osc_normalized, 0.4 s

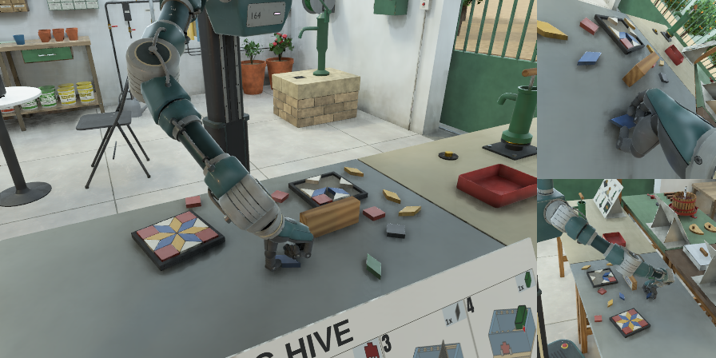R 498 -295 800, 0 0 -100, -2 100 0, 12, tips 17 27 106, 18 65 108, 6 44 71, -10 40 63, -21 39 56. Base. Camera 956 -732 1312, -68 59 -45, 67 75 -3

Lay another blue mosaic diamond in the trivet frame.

[-0.002, 0.012, 0.133, 0.002, 0.002, -0.013, 1.00, 0.000, 0.000, 0.000, 0.002, -0.006, 0.000, 0.000, 0.000, -0.019, 0.001, -0.001, -0.018, -0.003, 0.000, -0.010, 0.000, 0.000, 0.000]
